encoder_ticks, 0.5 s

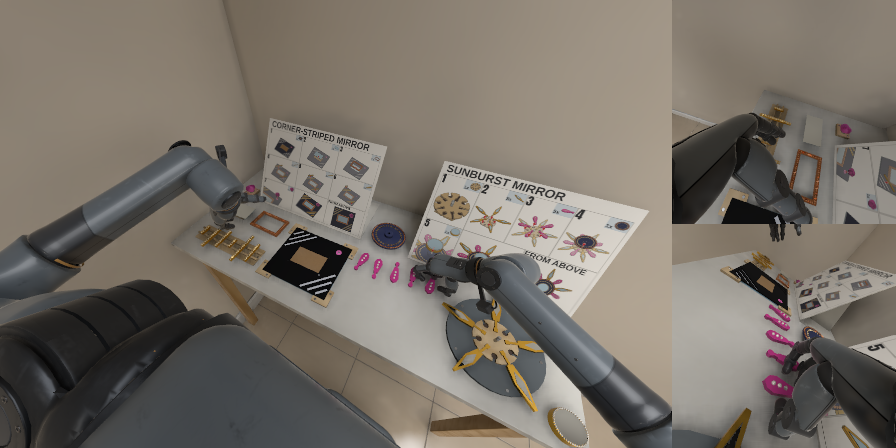R joints 37 39 -53 98 73 -52 -31, 533 -13 4, 2 7 -100, 19 98 7, 21, tips 17 21 108, 26 72 109, 6 44 75, -13 40 67. L joints -41 63 40 127 -135 88 -28, 375 509 164, 70 7 -71, 53 -72 45, 96, tips 17 13 122, 29 -106 123, 6 -107 125, -18 -107 121. Torso joints 639. Base. Camera 117 43 612, 57 36 -74, 54 -84 0
2474,2494,1444,3167,2875,1453,1699,21,17,21,108,26,72,109,6,44,75,-13,40,67,1578,2765,2506,3498,511,3048,1734,96,17,13,122,29,-106,123,6,-107,125,-18,-107,121,639,0,0,2048

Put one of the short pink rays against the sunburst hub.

2473,2493,1443,3165,2874,1455,1697,13,17,26,108,25,67,109,6,43,74,-13,40,67,1578,2765,2506,3498,511,3048,1734,96,17,13,122,29,-106,124,6,-107,125,-18,-107,121,639,0,0,2048
